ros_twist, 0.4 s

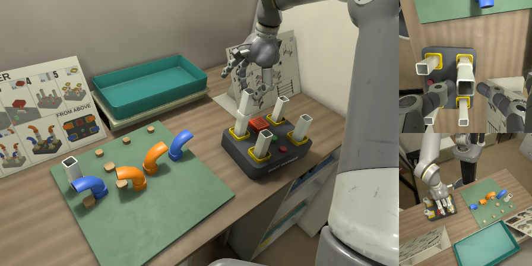R 675 107 266, 2 1 -100, 78 63 2, 36, tips 0 -30 175, 30 104 172, 0 29 178, -30 99 174. Camera -29 191 706, 73 6 -69, 16 -98 8

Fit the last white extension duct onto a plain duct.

twist: {linear: {x: -0.063, y: 0.105, z: 0.083}, angular: {x: 0.03, y: 0.00, z: -0.18}}
gripper: {position: 0.042}
thumb: {thumb_x: 0.000, thumb_y: -0.002, thumb_z: 0.000}
index: {index_x: 0.000, index_y: 0.020, index_z: -0.016}
middle: {middle_x: 0.000, middle_y: 0.000, middle_z: 0.000}
ring: {ring_x: 0.000, ring_y: 0.038, ring_z: -0.027}
